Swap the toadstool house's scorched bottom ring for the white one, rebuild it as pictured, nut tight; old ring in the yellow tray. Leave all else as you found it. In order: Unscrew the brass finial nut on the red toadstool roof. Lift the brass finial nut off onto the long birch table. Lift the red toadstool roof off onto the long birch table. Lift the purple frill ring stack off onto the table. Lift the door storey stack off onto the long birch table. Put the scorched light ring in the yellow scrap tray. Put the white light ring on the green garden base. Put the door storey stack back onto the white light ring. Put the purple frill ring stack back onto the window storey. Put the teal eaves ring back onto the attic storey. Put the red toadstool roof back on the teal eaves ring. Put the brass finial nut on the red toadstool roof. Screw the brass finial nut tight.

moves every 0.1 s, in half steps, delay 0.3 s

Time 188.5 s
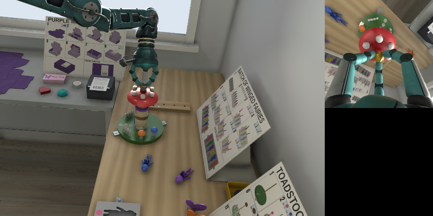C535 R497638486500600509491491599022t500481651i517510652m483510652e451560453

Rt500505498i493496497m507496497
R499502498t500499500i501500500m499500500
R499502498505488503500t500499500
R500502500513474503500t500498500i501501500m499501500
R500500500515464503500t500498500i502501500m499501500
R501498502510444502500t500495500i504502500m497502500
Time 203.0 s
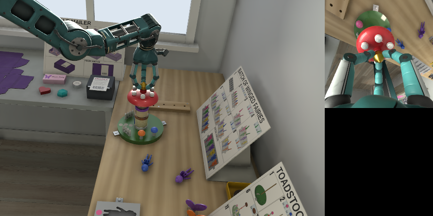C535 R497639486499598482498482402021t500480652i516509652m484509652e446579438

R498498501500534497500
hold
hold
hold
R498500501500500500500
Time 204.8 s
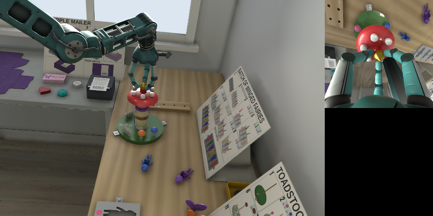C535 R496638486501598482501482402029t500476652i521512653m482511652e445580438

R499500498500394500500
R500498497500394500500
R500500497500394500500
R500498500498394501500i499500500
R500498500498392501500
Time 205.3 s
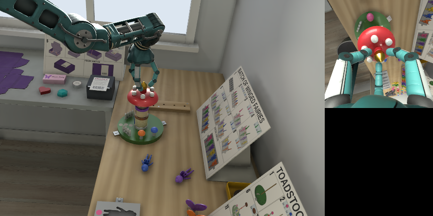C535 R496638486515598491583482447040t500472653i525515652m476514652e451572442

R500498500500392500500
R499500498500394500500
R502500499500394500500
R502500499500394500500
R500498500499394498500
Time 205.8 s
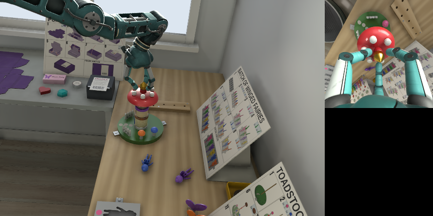C535 R496638486516598508590482541039t500472653i525514652m476514652e454563448

R500500500499392498500
R500500500499392498500
R501500502499394498500
R501500502499394498500
R501500502499394498500
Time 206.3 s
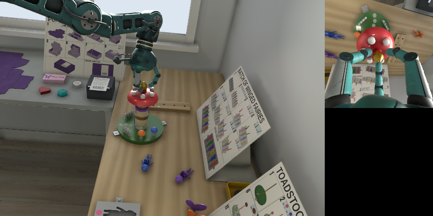C535 R497638486502598518514482597039t500472653i524514652m476514652e450567448

R500502500500394500500
R500502500500394500500
R500500500499398498500
R501500502499416498500
R501502502502438499500
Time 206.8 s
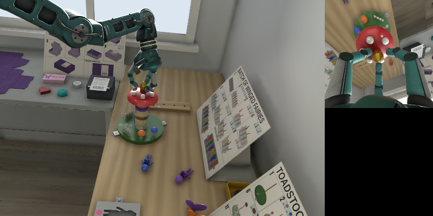C535 R496638486486598512426482565039t500472653i524514652m476514652e444576444

R500502500502466499500
hold
hold
Rt500504500i498499500m502499500
Rt500506500i496498500m504497500
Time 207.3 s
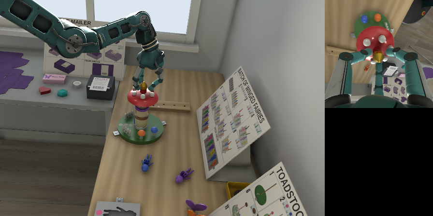C535 R497638486483599502402483514039t500472653i524514652m476514652e441580442

Rt500506500
Rt500506500i496498500m504497500
Rt500501499i496498500m504497500
Rt500500499i496498500m504497500
Ri496498500m505497500
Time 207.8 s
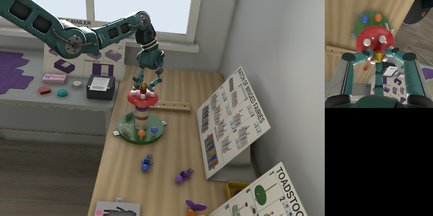C535 R497638486483599502402483515031t500477653i521512652m480512653e441580442

Ri499499500m501500500
Rt500511495i489493494m512493493
Rt500521490i477487485m523486484
R500500500500504500500t500527485i470482477m531482476
R499498498500522500500t500526486i471483478m530482477
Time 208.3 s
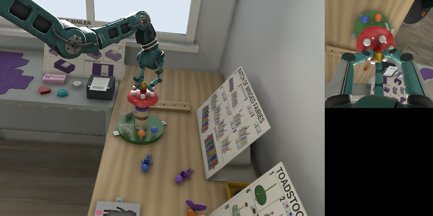C535 R497638486483599502402483515026t500477653i518510653m483510653e441580442

R499498498501546502500i471483479
R497498497500574503500
R497498497500594503500
R497498497498604501500
R496498498500606500500
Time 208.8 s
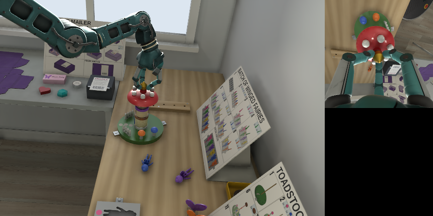C535 R497639486484598507409483537021t500480651i516509651m485509652e443578443

R495498497500606500500
R495498497501606502500
R496498498500606503500
R494498499500608503500
R494498499501608502500
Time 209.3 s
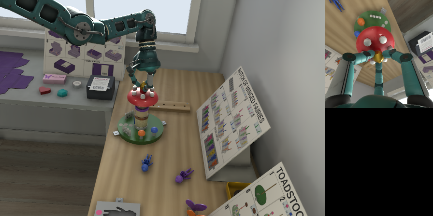C535 R497639486497599517479483596021t500480651i516509651m484509652e448569448

R494498499503606500500
R494498499503606500500
R494498499503606503500
R494498502504606502500
R494498502503608500500
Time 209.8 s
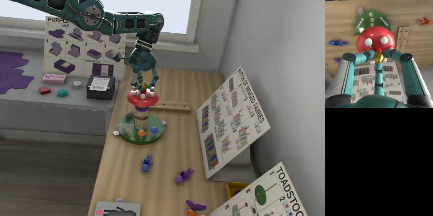C535 R497639486512598513562483577021t500480651i516509651m484509652e453562450

R494498502503608500500
R497498503503606500500
R497498503502608499500
R497498503502608499500
R497498503503608497500
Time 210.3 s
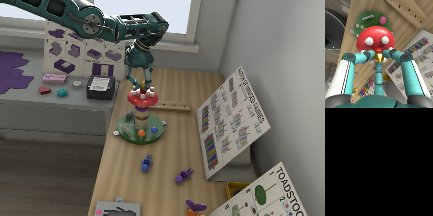C535 R497639486517599496597483481021t500480651i516509651m485509652e453568444

R497498503503608497500
R498498501502606499500
R500498503502608499500
R498498501500608497500
R498498501500604497500
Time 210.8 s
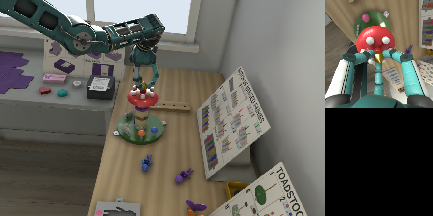C535 R497639486506598483537483409021t500480651i516510651m485509652e447578438

R498498501500584497500
R498498501500560497500
R498498501500534497500
hold
hold
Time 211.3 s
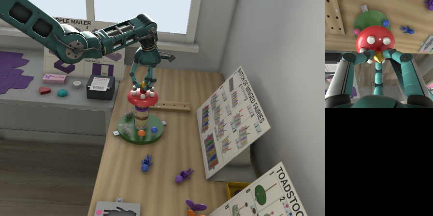C535 R497639486491598485453482413021t500480651i516509651m485509652e443582437

hold
R497500500500500500500
hold
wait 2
R498498501499500498500t500515493i481488489m519489488
R498496501499496498500t500503499i496498499m504498499
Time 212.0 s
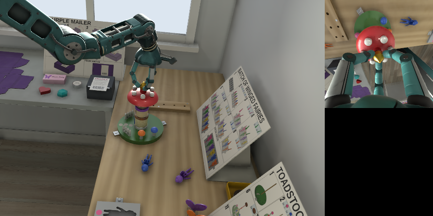C535 R497639486489599486444483419021t500480651i516509651m485509652e442582437

R498496501499478498500t500499500i501500500m499500500
R498494501499454498500t500499500m499501500
R498496501500426497500t500499499i501501499m498501499
R498496501502404499500t500499499i501501499
R498498501500396500500t500495500i504502500m494504500
R500498500500394500500i505503500
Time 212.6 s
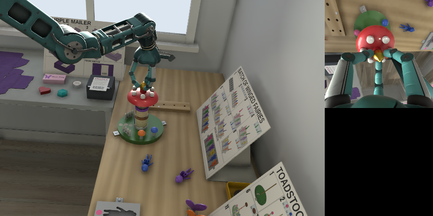C535 R496638486496598483472482406027t500477652i519511652m483510652e443582437

R500500500500394500500t500497501m495503501
R500500500500394500500i502501501
R499500498500394500500
R499500498498394501500
R499500498498394501500
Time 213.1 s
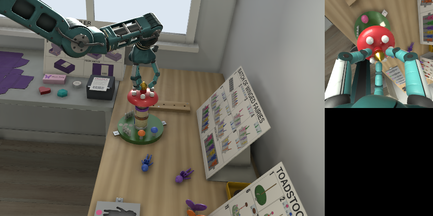C535 R496638486512598487564482425039t500472652i525514652m477513652e449576440

R502498499500394500500
R502498499500392500500
R500498500498392501500
R499500498498394501500
R499500498500394500500
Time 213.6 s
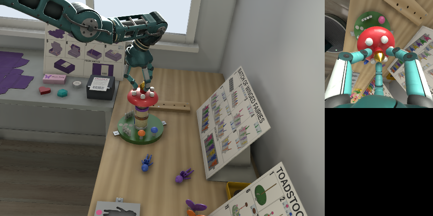C535 R496638486518598503598482512039t500472652i525514653m476514652e453566445

R502500499500394500500
R502498499499394498500
R500498500499394498500
R500502500499392498500
R501500502500394500500
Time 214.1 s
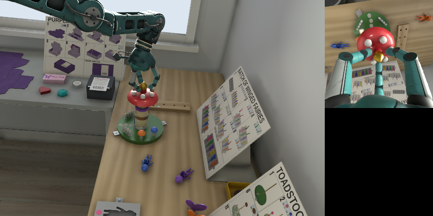C535 R497638486507598516543482588039t500472652i525514653m476514652e452563449

R501500502500394500500
R501500502499394498500
R500500500499394498500
R498500501499394498500
R501502502500396500500
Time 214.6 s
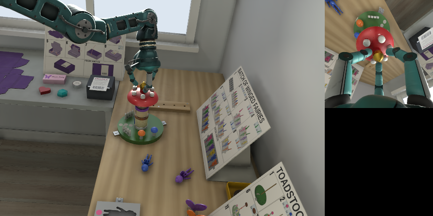C535 R497638486491598515449482584039t500472652i525514653m476514652e446572447

R501504502500416500500
R500504500502440499500
R500504500502468499500
hold
R500500500500498500500
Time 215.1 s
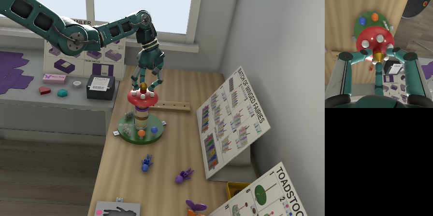C535 R497639486483598503404483520039t500472652i525514653m476514652e442579442

hold
hold
Rt500503500i496498499m502499500
Rt500505500i495497499m504498500
Rt500505500i495497500m504498500
Rt500505500i496498500m504497500
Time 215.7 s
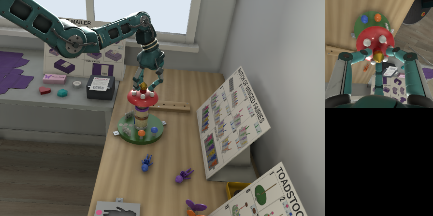C535 R497639486483599502403483515039t500472652i524514653m476514652e442580442

Rt500505500i496498500m504497500
Rt500499500i495497500m504497500
Ri499500500m505497500
Rt500507497i493496496m507496496
Rt500518492i481489488m519489488
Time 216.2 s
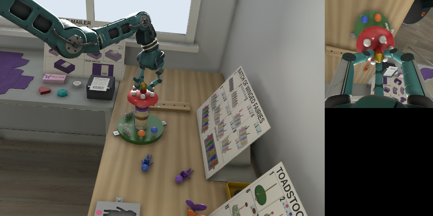C535 R497639486483599502403483515026t500478653i518511653m482510653e442580442

Rt500527487i471483479m529483479
R499498498500504500500t500527485i469482477m530482477
R499498498500522500500
R499498498500546500500t500526486i470483478
R497498497501574502500i470483478
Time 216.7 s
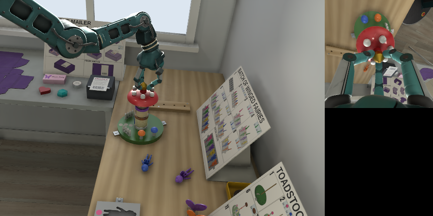C535 R497639486483599502403483516022t500480652i516509652m484509652e441580442

R497498497501596502500
R496498498498604501500
R496498498498606501500
R496498498501606502500
R496498498501606502500
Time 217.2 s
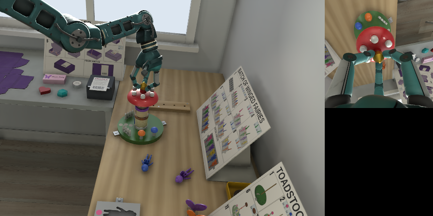C535 R497639486489599513436483575021t500480652i516509651m484509652e445575446

R494498499501606502500
R494498499501606502500
R494498499501606502500
R494498499501606502500i469484478m531483477
R496498501501608502500i469484478m531483477
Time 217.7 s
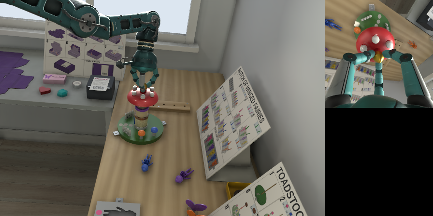C535 R497639486505598517528482594021t500480652i516509651m484509652e451565449

R496498501501608502500i469484478m531483477
R496498501503606500500i469484478m531483477
R496498501503606500500i469484478m531483477
R497498503503608500500i469484478m531484477
R497498503502608499500i468484478m531484477
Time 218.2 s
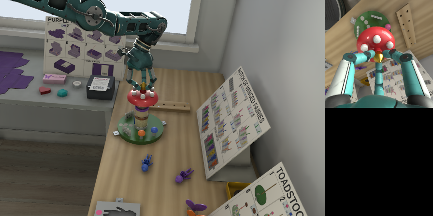C535 R497639486516599506591483538021t500481652i516509652m484509652e454561448

R497498503502606499500i468484478m531484477
R497498503502606499500i468484478m531484477
R498498501503608497500i468484478m531484478
R498498501503608497500i468484478m531484478
R498498501502608499500i468485478m531484478
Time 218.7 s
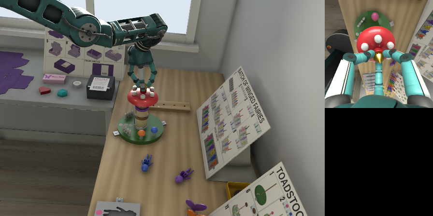C535 R497639486513598488576483437021t500481652i517510652m484509652e451572441

R498498501500606497500i468485478m531485478
R500498500500608497500i468485478m531485478
R500498500500604497500i468485478m531485478
R500498500500584497500i468485478m531485478
R498498501500562497500i468485478m531485478
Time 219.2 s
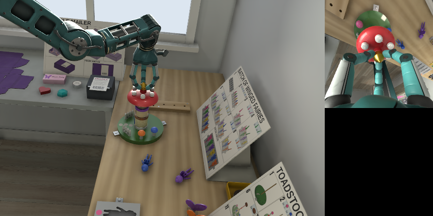C535 R497639486497598482489482402021t500480652i517510652m484509652e445580438

R498498501500534497500i468485478m531485478
Ri468485478m531485478
Ri468485478m531485478
Ri468486478m531485478
R498500501500500500500i468486478m531486478
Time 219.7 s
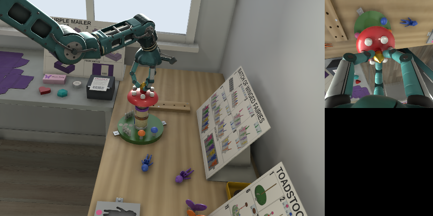C535 R497639486490598486445483419021t500480652i517510652m484509652e442582437

Ri467486478m531486478
Ri467486478m531486478
Rt500526485i467486478m531486478
Rt500522488i472487482m527487482
R497498500499500498500t500510496i487495494m512495494
Rt500499500i500500501m500500501
R498496501499482498500t500499500i501500500m499501500
R497492503500458497500t500499500i501501500m499501500
R498494501502428499500t500499499i501500499m498501499
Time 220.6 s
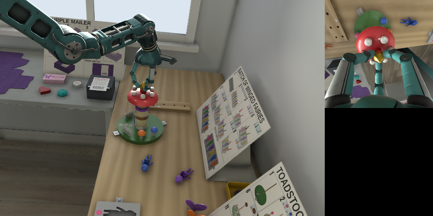C535 R497639486490598486444482419023t500479652i517510652m484509652e442582437

R499496498500406500500t500496500i503501499m496503500
R500498500500394500500t500494500i504502499m494504500
R500500500500392500500t500496500i505503499
R500500500500392500500i503502500
R500498500500390500500m498501500
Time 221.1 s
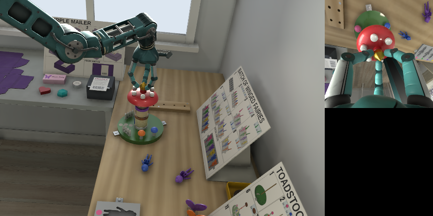C535 R496638486500598482498482402032t500475652i521512652m480511652e445580438

R499498498500390500500i500500501
R499500498500392500500
R499500498500392500500
R502500499500390500500t500500501
R502500499498390501500
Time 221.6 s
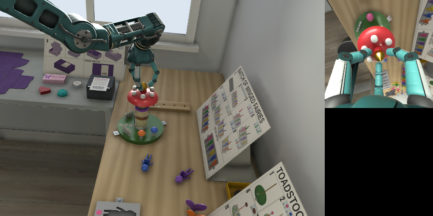C535 R496638486515598491583482447040t500472652i525514652m476514652e451572442

R502498499498390501500
R500498500500392500500
R499498498500392500500
R499500498499390498500
R500500500499390498500
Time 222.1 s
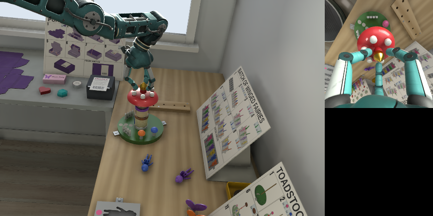C535 R497638486516598508589482543040t500472653i525514653m476514652e454562448

R500500500497390500500
R503500500499392498500
R501500502500392500500
R501500502500390500500
R501500502499390498500
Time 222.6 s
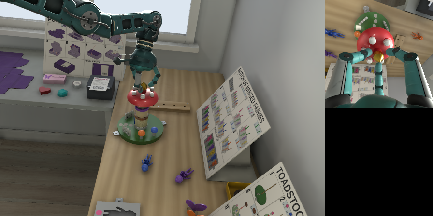C535 R497638486502598517510483598040t500472653i525514653m476514652e449567448

R500502500499390498500
R500500500500392500500
R501500502500392500500
R500500503502392499500
R498500501502392499500
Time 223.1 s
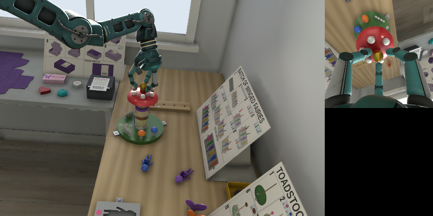C535 R497638486487598512428482568040t500472653i525514653m476514652e444575445

R500502500500410497500
R500506500500432497500
R500506500500460500500
hold
hold
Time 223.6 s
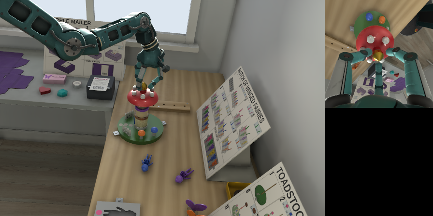C535 R497638486484599495405483474040t500472653i525514653m476514652e441582440

hold
Rt500505500i496497500m503498501
Rt500506500i495497500
Rt500506500i495497500m504498500
Rt500506500i495497500m505497500
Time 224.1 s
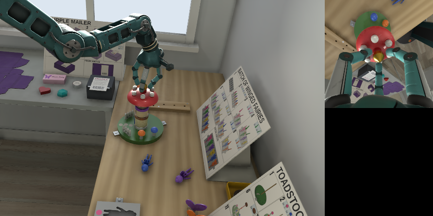C535 R497639486484599493409483463038t500473653i524514653m476514652e441582439

Rt500501500i495497500m505497500
Rt500500499i495497500m505497500
Ri499500499m505497499
Rt500511496i489494494m510494495
Rt500522491i477487486m521488487
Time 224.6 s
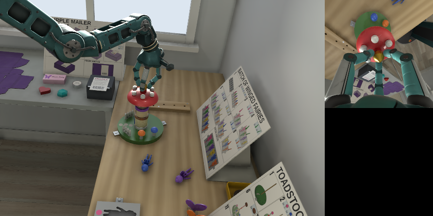C535 R497639486484599493408483464026t500478654i518511653m482510653e441582439

Rt500526487i472484481m525485482
R500498500500508500500t500521490i476486485m522487486
R499498498500530500500i476486485m522487486
R499498498500558500500
R497498497501586502500
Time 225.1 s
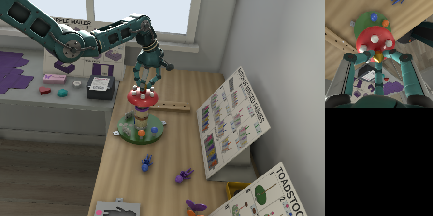C535 R497639486484599494408483466022t500480652i517510652m484509652e441582439

R497500497500604503500t500522489i475485484m523486484
R497500497498612501500t500524487i472483481m526484481
R496498498498614501500t500527486i470482478m529483479
R496498498498614501500t500528485i469481477m530482477
R496498498498614501500i469481477
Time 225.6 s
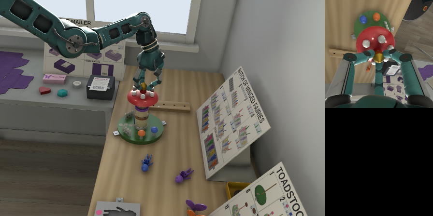C535 R497639486484598508411483542022t500480652i516509652m484509652e442578443

R495498497501614502500t500527485i469481477
R494498499501612502500
R494498499500612503500
R494498499500604503500
R494498499501584502500
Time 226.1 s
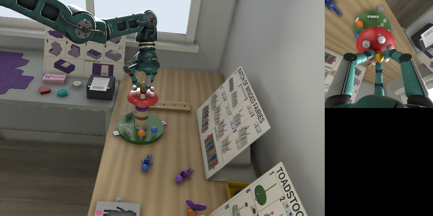C535 R497639486499598517492482598021t500480652i516509652m484509652e449568448

R494498499501568502500
R494498499501570502500
R494498499501572502500
R496498501503564500500
R496498501503556500500i469481476m531481476
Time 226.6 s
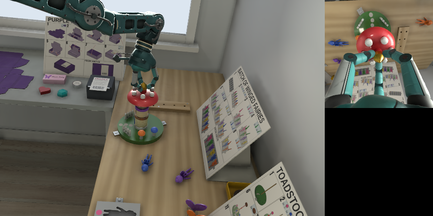C535 R497639486511599512565483574021t500481652i516509652m484509652e454560450

R496498501503552500500
R496498501501552502500
R496498501500554500500
R496498501502554499500
R496498501502554499500
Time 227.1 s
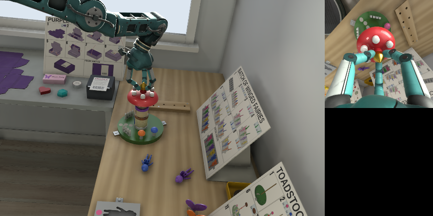C535 R497639486516599505594483531021t500481652i517510652m484509652e455562448

R496498501502554499500
R496498501502554499500
R496498501502554499500
R496498501502554499500
R496498501502548499500
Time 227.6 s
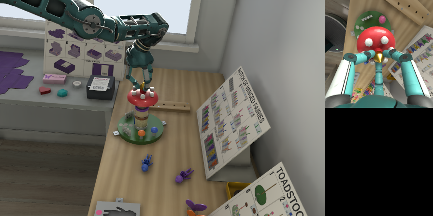C535 R497639486517599496597483483021t500481652i517510652m484509652e453567444

R496498501502536499500
R496498501502524499500
R496498501502520499500
R496498501502520499500
R496498501502520499500
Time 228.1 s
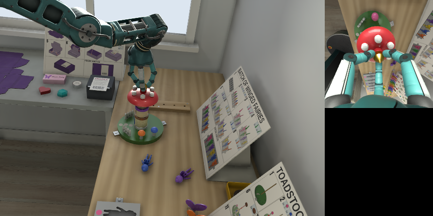C535 R497639486514599490585483449022t500481652i517510652m484509652e451571442

R496498501502520499500
R496498501500520497500
R497498503500520497500
R498498501502520499500
R501498502502518499500t500524487i466479476m530483477
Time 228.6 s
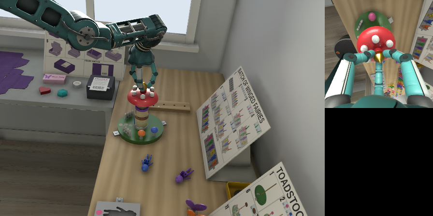C535 R496639486512599488575483436022t500481652i518510653m484509652e450573441

R501498502502518499500
R501496504500524497500i466479475m529484478
R503496503500538497500
R503496503500544497500
R501496502502536499500i465479474m530484478
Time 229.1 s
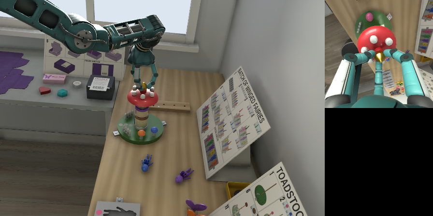C535 R496640486510599487562483424021t500482652i519511653m486508651e449575440

R500498500502524499500i466479474m531484477
R499500498500490500500i466479475m531484477
Rt501524487i466479475m531484477
Rt501524487i466479474m531484477
Rt501524487i466479474m531484477
